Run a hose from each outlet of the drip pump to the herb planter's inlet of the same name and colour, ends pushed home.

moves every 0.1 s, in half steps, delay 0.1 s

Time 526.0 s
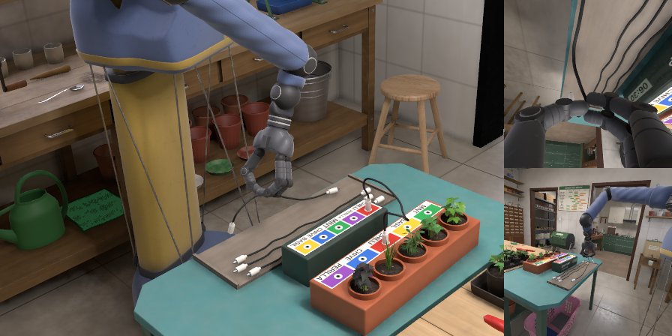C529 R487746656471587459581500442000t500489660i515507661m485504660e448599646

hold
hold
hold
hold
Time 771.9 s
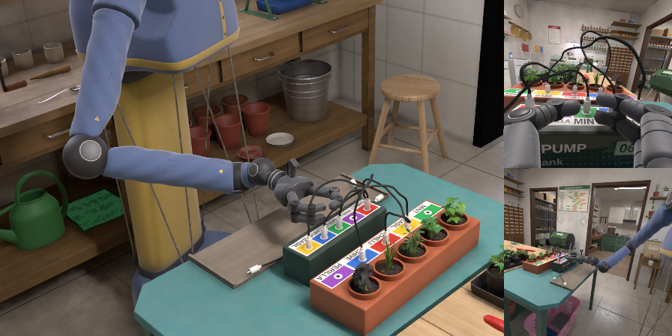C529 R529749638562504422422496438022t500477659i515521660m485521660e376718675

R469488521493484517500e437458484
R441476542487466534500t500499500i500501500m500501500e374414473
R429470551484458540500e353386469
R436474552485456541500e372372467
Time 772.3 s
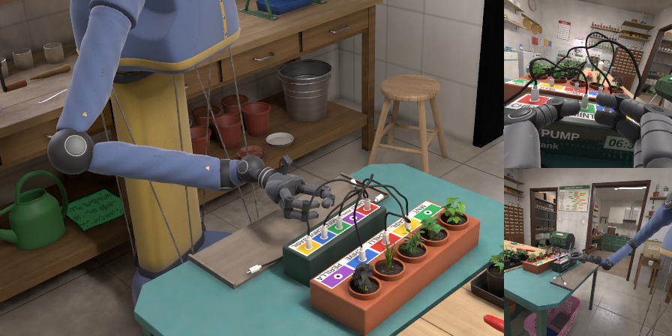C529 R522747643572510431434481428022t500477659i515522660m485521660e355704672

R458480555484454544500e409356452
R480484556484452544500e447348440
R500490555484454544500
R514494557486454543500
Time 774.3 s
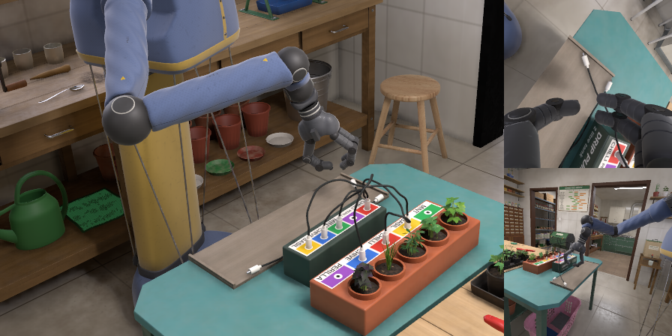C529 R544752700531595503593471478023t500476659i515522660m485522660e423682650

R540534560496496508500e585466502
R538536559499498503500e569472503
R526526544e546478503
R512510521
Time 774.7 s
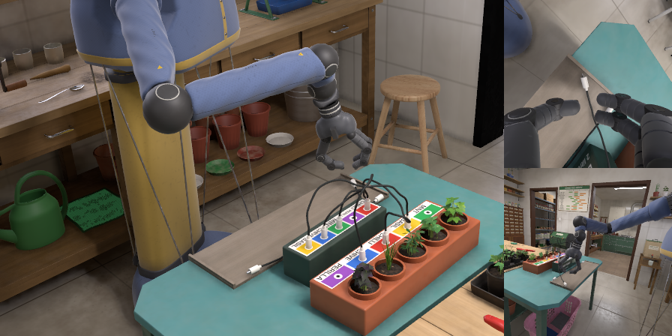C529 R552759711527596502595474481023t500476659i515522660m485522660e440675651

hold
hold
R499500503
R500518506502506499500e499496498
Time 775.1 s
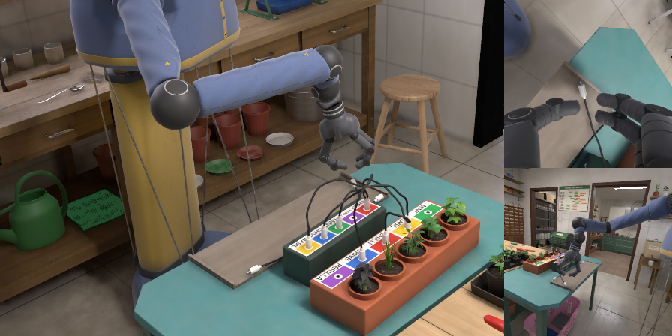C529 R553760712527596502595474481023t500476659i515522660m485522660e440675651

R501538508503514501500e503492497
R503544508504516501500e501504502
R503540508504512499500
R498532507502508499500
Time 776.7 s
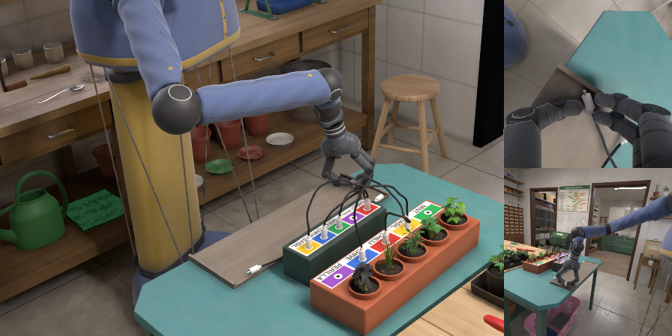C529 R553775713527596503592475471014t500481658i515518660m485518660e440679652

Rt500503500i500495500m500495500
Rt500503500i500495500m500495500
Rt500504500i500495500m500501500
Rt500501499i500499499m500499499
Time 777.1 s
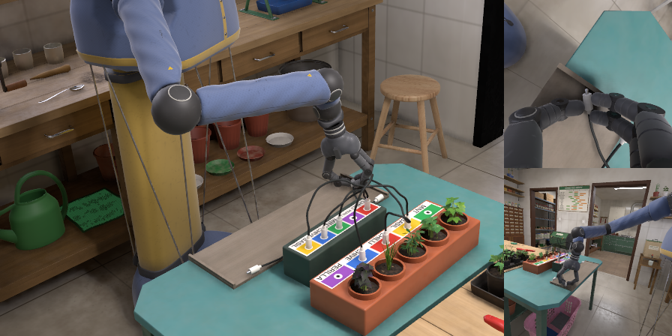C529 R553775713527596502592475471007t500483659i515513661m485513660e440679652

Rt500504497i500496497m500497498
Rt500506495i500493495m500494497
Rt500507495m500494497
Rt500508495i500491495m500494497
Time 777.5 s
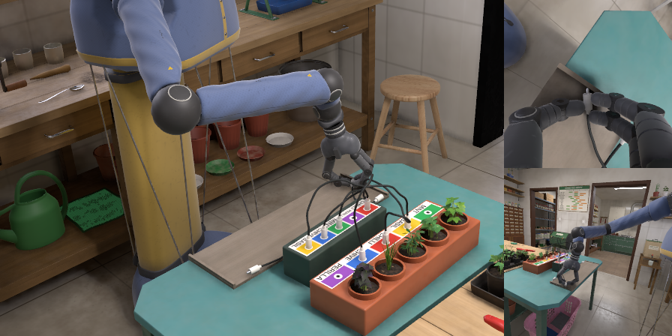C529 R553775713527596502592475471006t500484659i515514660m485512659e440679652

R499490503i500491496
R499482503
R501476502m500495498
R501474502
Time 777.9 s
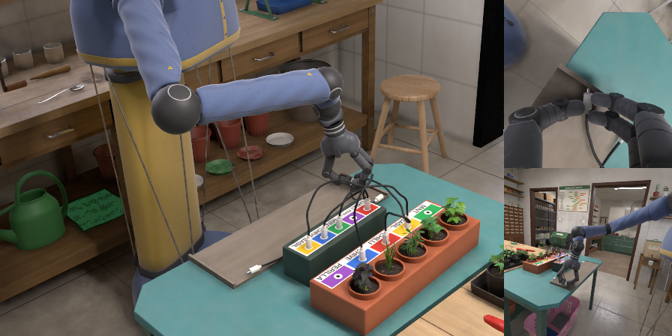C529 R553773713527596502592475471006t500484659i515514661m485511659e440678652

R501470504
R499472504
R499482503
hold
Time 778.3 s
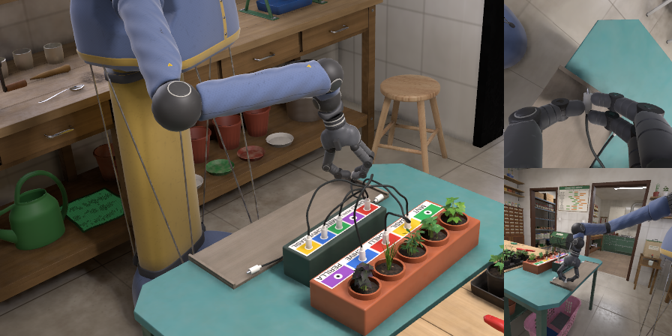C529 R553768713527596502592475471006t500484659i515513661m485511660e441676651

hold
hold
R479474518498496501500e496476489
R454456531496492501500e496444478
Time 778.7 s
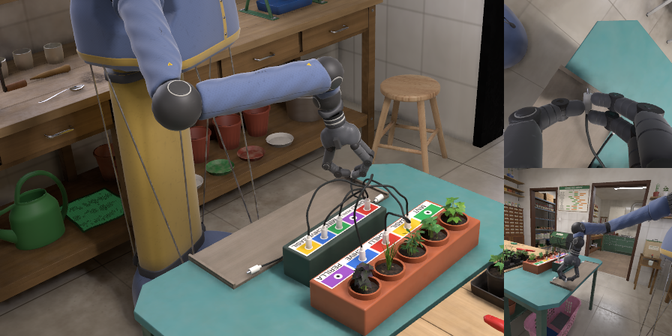C529 R550764715527596502593474473006t500484659i515513661m485511660e441674650

R426464518486478503500e487424470
R404486498477464506500e477426470
R395496484475456509500e472426474
R393500480474454511500e464446477
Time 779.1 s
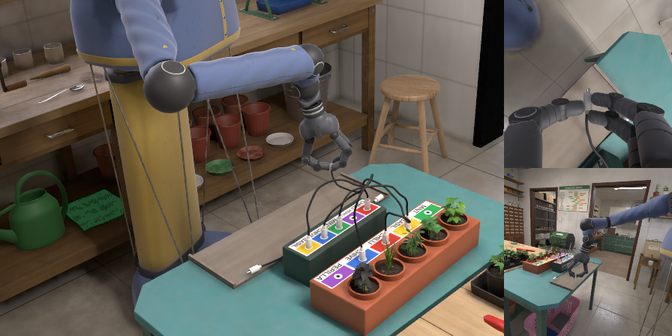C529 R533762714525597495597475498006t500484659i515513661m485511660e437658644

R393502479472454510500e465450480
R391502481472456510500e466454482
R393500480472456510500e469450483
R393502480472454510500e463458485
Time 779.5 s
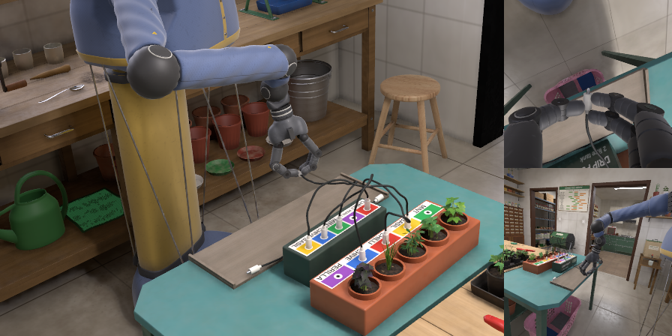C529 R507763708523596481591486539006t500484659i515513661m485511660e430648641

R395508480474456509500e447480489
R401516478475462509500e431506491
R419534474481470507500e420518495
R439552473487480505500
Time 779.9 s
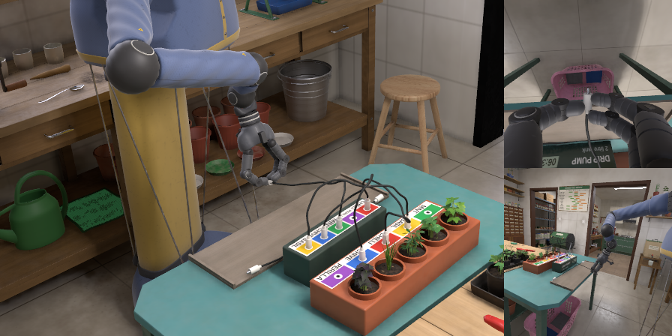C529 R488769702524593472578498563006t500484659i515513661m485511660e417647639

R460566472493490505500i500491494m500496498
R476570474
R484568474
R485564476499500498500t500507496i500492495
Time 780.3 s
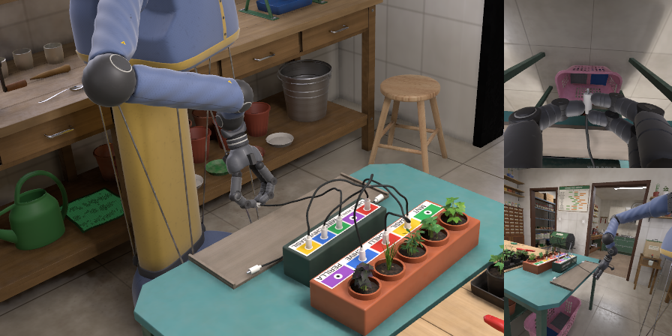C529 R482784696523593471576501565006t500484659i515513661m485511659e404654639

R489544487t500503498i500497498m500499499
R493524498t500499500i500501500m500501500
R499512504t500498500i500502500m500502500
R500512506t500496500i500504500m500504500
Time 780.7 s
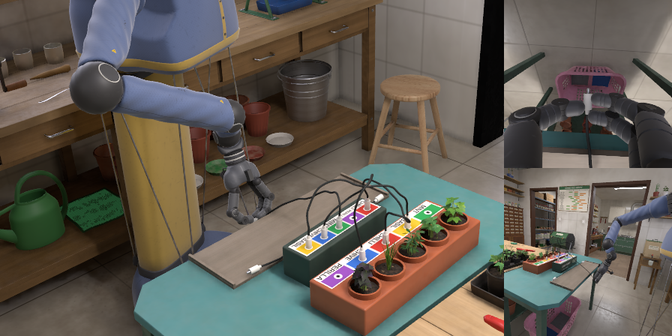C529 R481790695524593471576501565008t500483659i515514661m485512659e398658640

R498514507t500492500i500509500m500510500
R496516508t500491500i500511500m500513501
R496520508
R496522506
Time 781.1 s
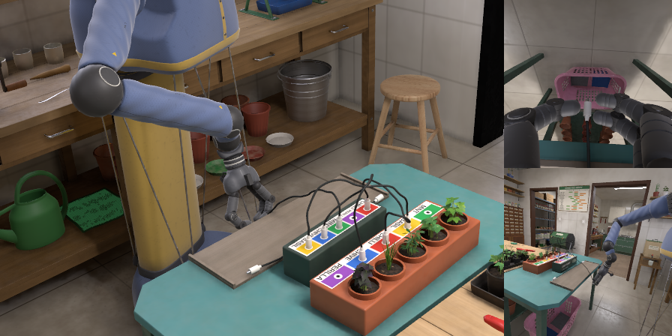C529 R480795696524593471576500565028t500474659i515525661m485524660e398660641

R496522506
R496522508
R498514507
hold
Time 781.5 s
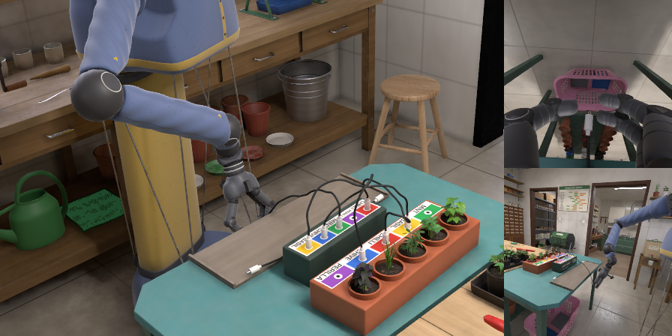C529 R480799696524593471576500565030t500473659i515526661m485525660e398663642

hold
hold
hold
hold
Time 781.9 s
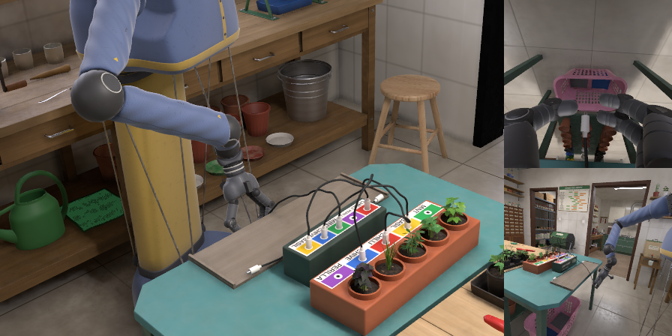C529 R480799696524593471576500565030t500473659i515526661m485525660e398663642

hold
hold
hold
hold
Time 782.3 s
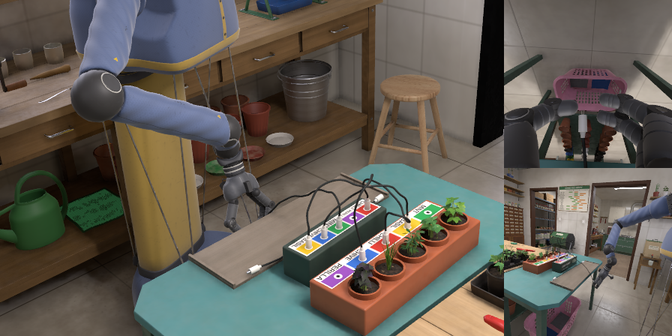C529 R480799696524593471576500565030t500473659i515526661m485525660e398663642

hold
hold
hold
hold
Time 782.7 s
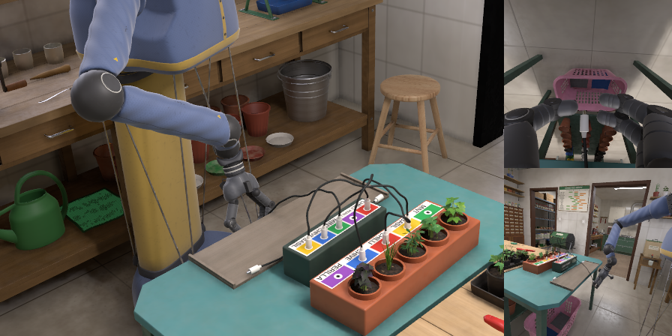C529 R480799696524593471576500565030t500473659i515526661m485525660e398663642

hold
hold
hold
hold
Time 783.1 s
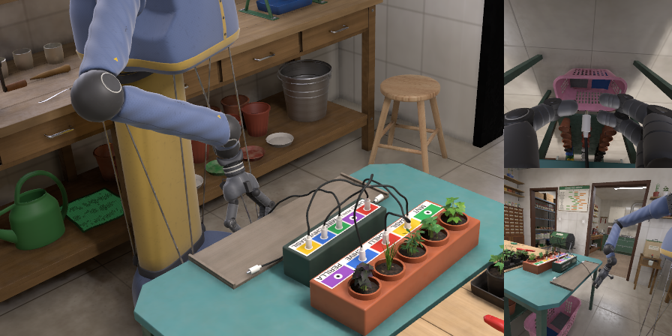C529 R480799696524593471576500565030t500473659i515526661m485525660e398663642

hold
hold
hold
hold
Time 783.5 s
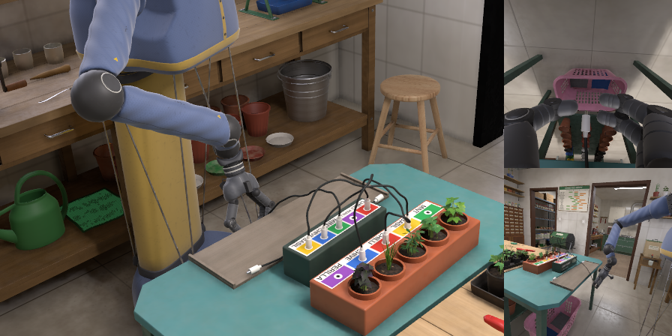C529 R480799696524593471576500565030t500473659i515526661m485525660e398663642

R509490490501500497500
R517484477501498497500
R522482473501496497500
R523482475503496497500
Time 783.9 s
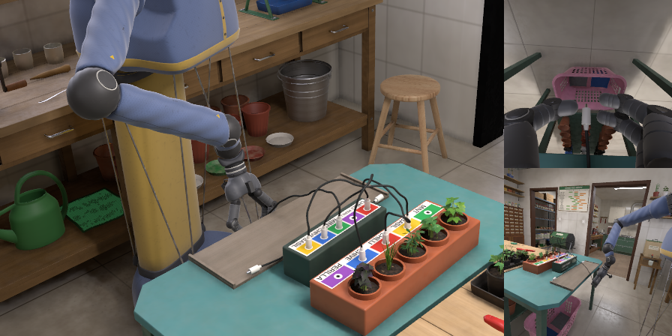C529 R483797692526593472575499566030t500473659i515526661m485525660e395660641

R522482473502498495500
R519484474
R510490486501498497500
hold
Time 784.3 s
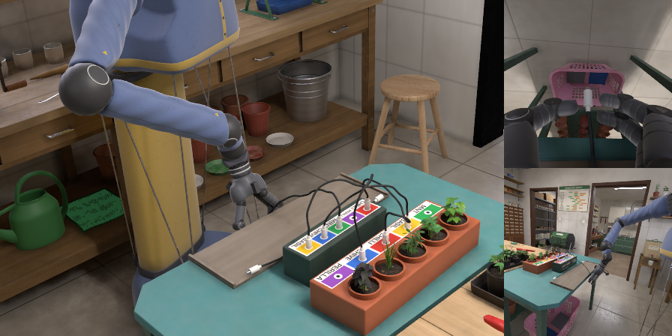C529 R487795687528592474574496567030t500473659i515526661m485525660e391657641

R501496502
hold
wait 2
R499500503t500505500i500495500m500495500
Rt500506500
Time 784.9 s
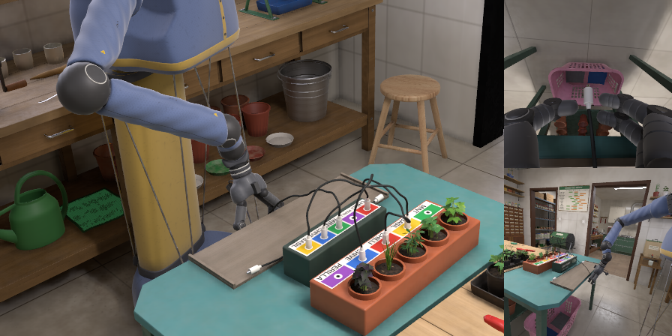C529 R487795687529592475574495567029t500474659i515525661m485525660e391657641

Ri500494500m500495500
Rt500503500i500494500m500495500
Rt500502500i500494500m500495500
Rt500502500i500494500m500495500
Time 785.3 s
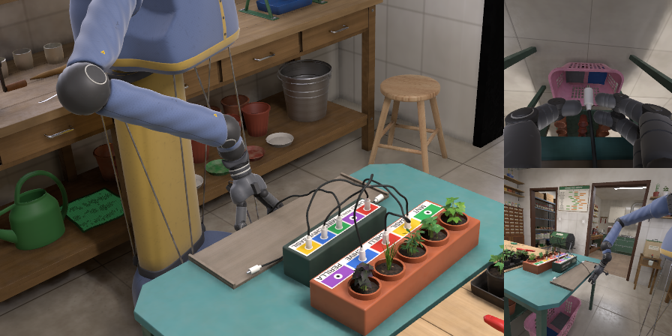C529 R487795687529592475574495567015t500479659i515517661m485518660e391657641

Rt500503500i500494500m500495500
Rt500504500i500494500m500495500
Rt500504500i500494500m500495500
Rt500499499i500499499m500495499
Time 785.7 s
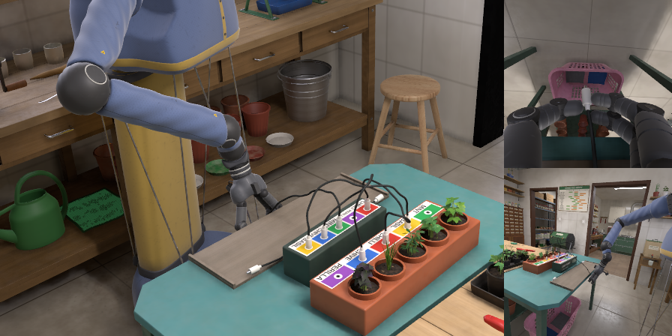C529 R487795687529592475574495567008t500482659i515513662m485513660e391657641

Rm500494499
Rt500502499i500497498m500499500
Rt500506498i500495498m500499499
Rt500508497i500493497m500499498
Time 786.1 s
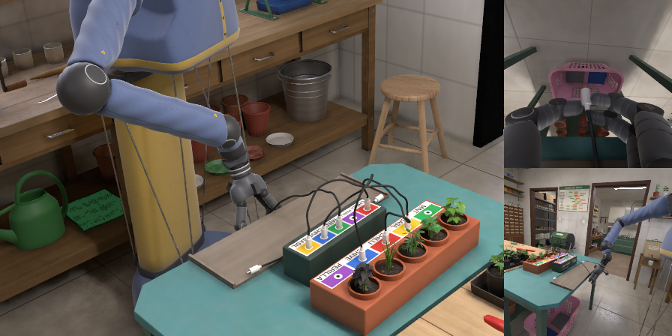C529 R487795687529592475574495567006t500482659i515513661m485509660e391657641

Ri500493497m500498498
Ri500492496m500497498
Rm500498499
hold
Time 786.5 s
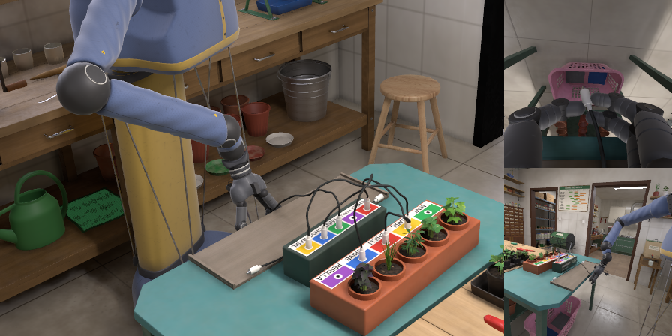C529 R487795687529592475574495567003t500484658i515513661m485506657e391657641

hold
R501496502t500510495i500487494m500496498
R501494502t500517490i500481489m500490494
Rt500520487i500478487m500488492
Rt500520487i500477486m500490494
